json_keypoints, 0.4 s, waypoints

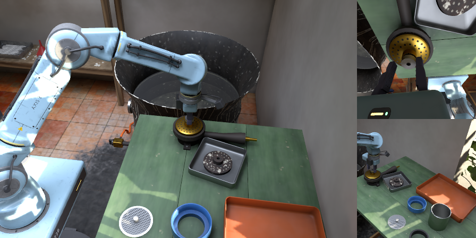R 554 276 98, 0 -1 -100, 12 -99 1, 44. Camera 613 -446 759, -10 74 -67, 99 13 0
{"arm": {"points": [554.6, 277.0, 218.5, 550.4, 307.7, 98.3, 558.0, 244.4, 98.7]}}

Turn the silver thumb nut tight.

{"arm": {"points": [552.8, 273.0, 264.2, 540.1, 315.7, 143.9, 565.4, 228.5, 144.5]}}
